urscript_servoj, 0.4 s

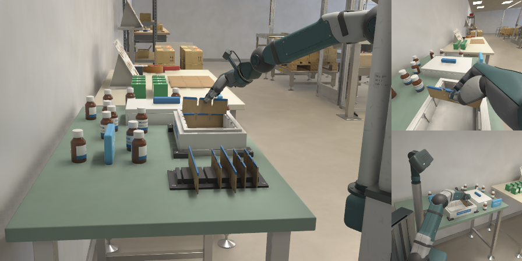R joints -92 38 76 12 57, -1 764 126, -52 45 -72, 65 76 1, 0, tips 16 38 124, 17 51 126, 7 44 65. Torso joints 492. Base. Camera -954 -262 393, 64 72 -26, 75 -66 2
servoj([-1.6030, 0.6565, 1.3205, 0.2026, 1.0019])
rq_move(255)
set_thumb([0.016, 0.038, 0.124])
set_index([0.017, 0.051, 0.126])
set_middle([0.007, 0.044, 0.065])
set_torso([0.492])
set_base([0.000, 0.000, 0.0000])

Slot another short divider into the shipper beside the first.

servoj([-1.5989, 0.6665, 1.3539, 0.1603, 0.9995])
set_thumb([0.017, 0.045, 0.122])
set_index([0.017, 0.048, 0.124])
set_base([0.000, 0.000, 0.0002])
